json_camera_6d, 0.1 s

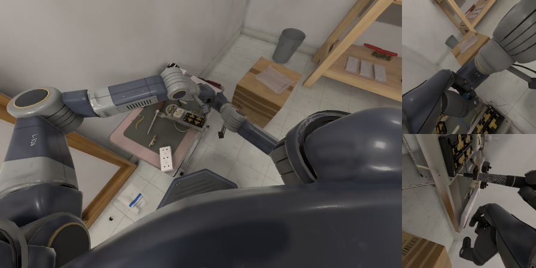R 114 -165 704, 43 -36 83, -85 -48 23, 13, tips 18 27 106, 18 67 108, 7 44 74, -10 40 66, -21 39 59. L 21 -121 594, 0 38 92, -74 62 -26, 0, tips 24 -40 123, 24 -57 126, 5 -53 123, -10 -43 56, -22 -42 51. Camera 1083, 0 -44 -90
{"right": {"position": [0.114, -0.165, 0.704], "rotation": [-0.315, 0.801, 0.509, -0.847, -0.479, 0.230], "gripper": 0.013, "thumb": [0.018, 0.027, 0.106], "index": [0.018, 0.067, 0.108], "middle": [0.007, 0.044, 0.074], "ring": [-0.010, 0.040, 0.066], "little": [-0.021, 0.039, 0.059]}, "left": {"position": [0.021, -0.121, 0.594], "rotation": [0.667, 0.690, -0.282, -0.745, 0.616, -0.257], "gripper": 0.000, "thumb": [0.024, -0.040, 0.123], "index": [0.024, -0.057, 0.126], "middle": [0.005, -0.053, 0.123], "ring": [-0.010, -0.043, 0.056], "little": [-0.022, -0.042, 0.051]}}

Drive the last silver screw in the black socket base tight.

{"right": {"position": [0.114, -0.165, 0.705], "rotation": [-0.315, 0.801, 0.509, -0.847, -0.479, 0.231], "gripper": 0.013, "thumb": [0.018, 0.027, 0.106], "index": [0.018, 0.067, 0.108], "middle": [0.007, 0.044, 0.074], "ring": [-0.010, 0.041, 0.066], "little": [-0.021, 0.039, 0.059]}, "left": {"position": [0.019, -0.120, 0.597], "rotation": [0.421, 0.833, -0.358, -0.907, 0.396, -0.143], "gripper": 0.000, "thumb": [0.010, -0.051, 0.118], "index": [0.022, -0.046, 0.122], "middle": [0.006, -0.051, 0.122], "ring": [-0.011, -0.043, 0.056], "little": [-0.021, -0.041, 0.051]}}
